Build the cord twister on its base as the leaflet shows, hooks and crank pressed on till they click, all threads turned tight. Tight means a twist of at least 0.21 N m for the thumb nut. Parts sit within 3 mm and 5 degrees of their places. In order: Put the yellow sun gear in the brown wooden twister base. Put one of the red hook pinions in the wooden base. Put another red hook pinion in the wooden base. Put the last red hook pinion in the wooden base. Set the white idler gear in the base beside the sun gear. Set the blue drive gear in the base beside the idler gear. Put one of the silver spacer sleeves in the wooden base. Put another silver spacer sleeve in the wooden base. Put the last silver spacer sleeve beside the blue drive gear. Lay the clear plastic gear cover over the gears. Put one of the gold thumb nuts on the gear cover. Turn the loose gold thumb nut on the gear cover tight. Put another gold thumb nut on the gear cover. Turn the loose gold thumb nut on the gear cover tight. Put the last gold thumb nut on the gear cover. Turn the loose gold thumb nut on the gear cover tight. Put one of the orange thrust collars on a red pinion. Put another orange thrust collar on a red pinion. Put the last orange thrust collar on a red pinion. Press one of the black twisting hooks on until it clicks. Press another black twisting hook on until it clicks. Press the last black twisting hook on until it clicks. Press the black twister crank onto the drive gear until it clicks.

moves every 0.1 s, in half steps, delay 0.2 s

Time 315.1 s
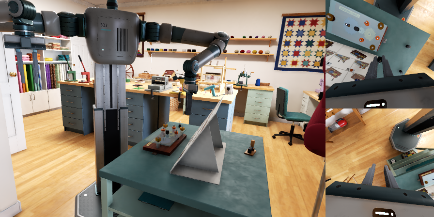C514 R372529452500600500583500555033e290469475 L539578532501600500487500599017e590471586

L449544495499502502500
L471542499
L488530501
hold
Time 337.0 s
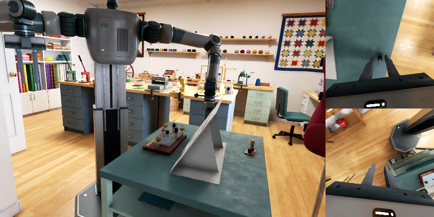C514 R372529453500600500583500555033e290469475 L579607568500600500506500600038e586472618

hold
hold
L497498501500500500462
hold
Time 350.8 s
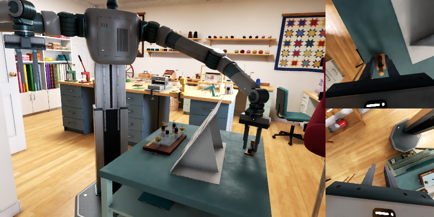C514 R372529452500600500583500555033e290469475 L614606482500600500420500560038e576498547

hold
L498498504500500500462
hold
hold
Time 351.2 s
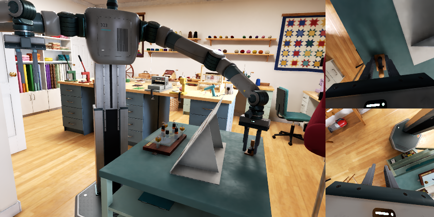C514 R372529453500600500583500555033e290469475 L614607482500600500420500560038e575499546

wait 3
L499490502
L499482502
L499472502
L496464503
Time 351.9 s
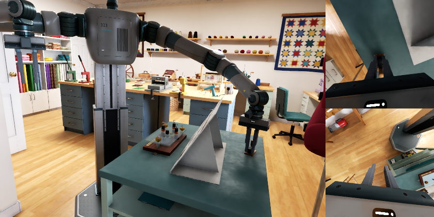C514 R372529453500600500583500555033e290469475 L614607482500600500420500560017e575499546

L485444504500498500500
L472424506
L461404507500498500500
L453392510499496502500e535430546
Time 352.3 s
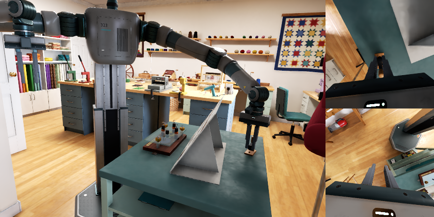C514 R372529453500600500583500555033e290469475 L614602482500600500420500560017e578495549

L448382510
L446378509501496503500
L446376509
L446376509502496501500
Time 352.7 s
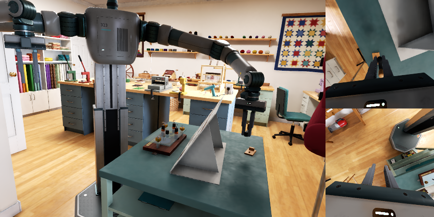C514 R372529453500600500583500555033e290469475 L606584483501600499419501559017e585482559

L446376509
L445376511501496503500
L445376511
L441380511501496503500
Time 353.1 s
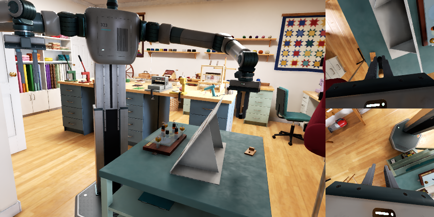C514 R372529453500600500583500555033e290469475 L597562484501600499418501557017e588472567

L432394511502496501500
L418412513502494501500e502466501
L401444515502494501500e500478496
L389478516502494501500e498488486
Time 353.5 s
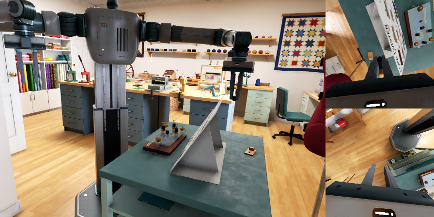C514 R372529453500600500583500555033e290469475 L587541486500600499416501555017e590465571

L384516518502494501500
L386546517501494503500
L391568517501494503500
L396580515501494503500
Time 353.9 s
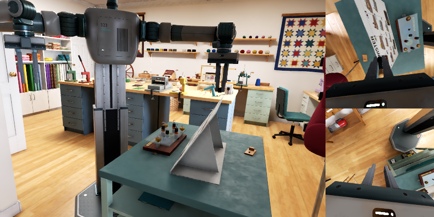C514 R371529453500600500583500555033e290469475 L569536488501600500414501552017e590462571

L400584517499494502500
L401586515499494502500
L402586518499494502500
L401586515499494502500e478548445
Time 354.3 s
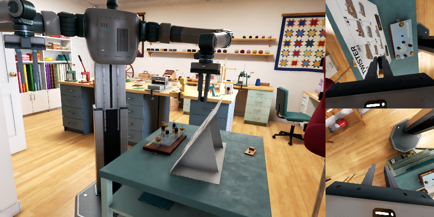C514 R372529452500600500583500555033e290469475 L550549491501600500413500548017e588468565

L401586515499494502500
L403586516500494500500
L404586517500494500500
L407582516500494500500
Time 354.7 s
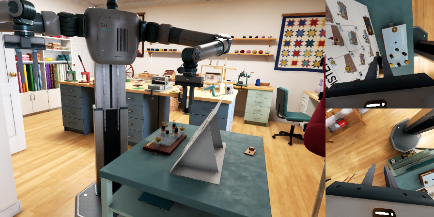C514 R371529453500600500583500555033e290469475 L533565493500600500411500545017e585477557

L417576514497494501500
L428568513
L445556511499496502500
L460546509e477534475
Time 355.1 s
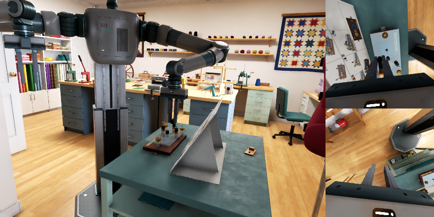C514 R371529452500600500583500555033e290469475 L516580495500600501409500542017e579489547

L478528504500498500500
L492514503
L499502502
hold
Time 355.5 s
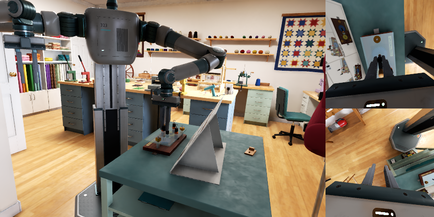C514 R371529453500600500583500555033e290469475 L508589497500600500408500540017e575496543

hold
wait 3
L504498502
hold
hold
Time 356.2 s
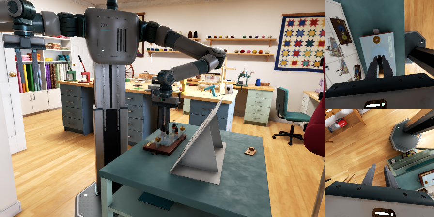C514 R371529452500600500583500555033e290469475 L508589497500600500408500540017e574496543

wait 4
L501502503
L501504503
L501508503
L499510502
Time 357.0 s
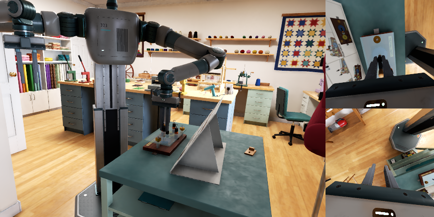C514 R371529452500600500583500555033e290469475 L508589497500600500408500540017e575496543

L499510502
L498510504
L500508504
L500506504
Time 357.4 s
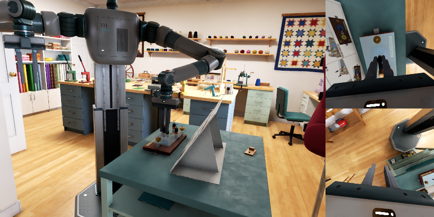C514 R371529452500600500583500555033e290469475 L508591497500600500408500540017e574497543

L501506503
hold
hold
hold
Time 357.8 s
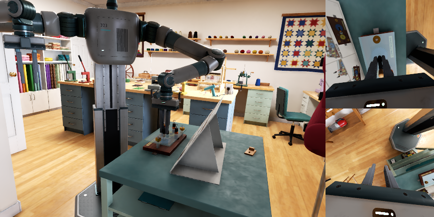C514 R371529452500600500583500555033e290469475 L508593497500600500408500540017e574498543

L501502503
L501506503
L501510503
L499512502
L499512502
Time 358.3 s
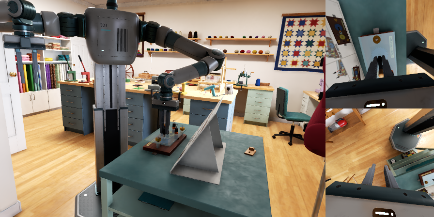C514 R371529452500600500583500555033e290469475 L508593497500600500408500540017e574498543

L501514503
L501518503
L501520503
L501522503
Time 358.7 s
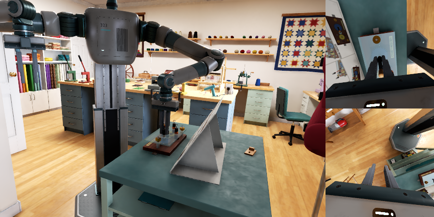C514 R371529453500600500583500555033e290469475 L508594497501600500408500540017e574499543

hold
hold
hold
L500512504
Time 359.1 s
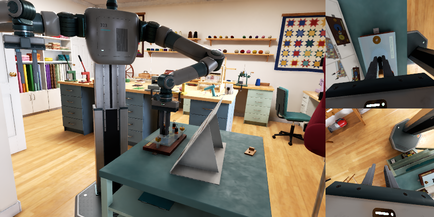C514 R371529453500600500583500555033e290469475 L508595497500600500408500540017e573499543

L500506504
L500500504
L500494504
L500490504
L501486503
hold
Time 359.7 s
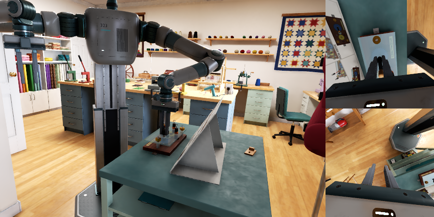C514 R371529452500600500583500555033e290469475 L508594497500600500408500540017e573499543

L501488503
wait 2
L501494503
L501500503500500500514
hold
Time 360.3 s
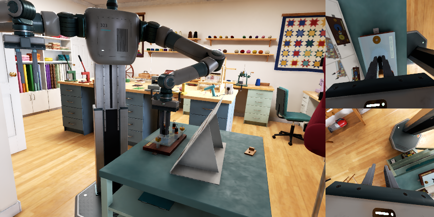C514 R371529452500600500583500555033e290469475 L508594497500600500408500540017e574499543

hold
hold
hold
hold
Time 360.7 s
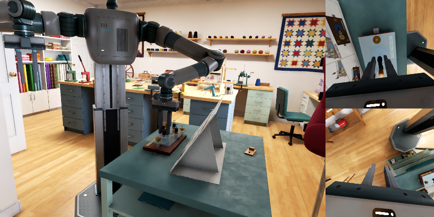C514 R371529453500600500583500555033e290469475 L508594497500600500408500540031e574499544

hold
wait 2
L498474504
L497448505e509470496
L490418511e513456493
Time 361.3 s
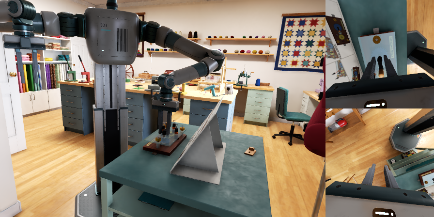C514 R371529453500600500583500555033e290469475 L508594497500600500408500540031e574499543

L484404519500500500527e513452491
L476394526e512454490
L474390530500500500540e509450487
L473394531500500500540
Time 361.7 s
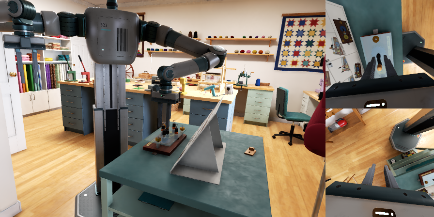C514 R371529452500600500583500555033e290469475 L507582498500600500408500540042e576493543

L474402530501500498540
L478416527503500499530
L480430521
L487456516
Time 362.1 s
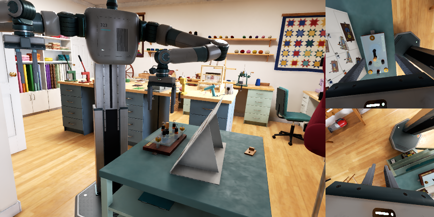C514 R371529452500600500583500555033e290469475 L502564503500600499408500540123e577485541

L496478509
hold
L501498503
hold
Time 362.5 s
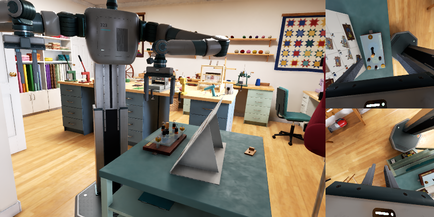C514 R371529452500600500583500555033e290469475 L499554505500600500408500540128e577481538

hold
hold
hold
hold
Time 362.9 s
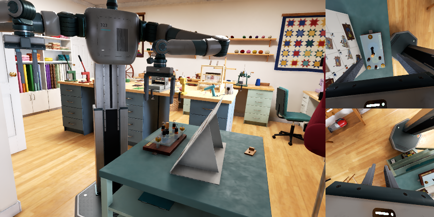C514 R371529452500600500583500555033e290469475 L499554505500600500408500540128e577480538

hold
hold
hold
hold
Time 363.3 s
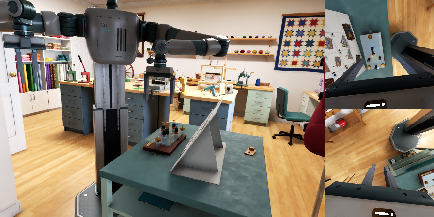C514 R371529452500600500583500555033e290469475 L499554505500600500408500540128e577480538

done
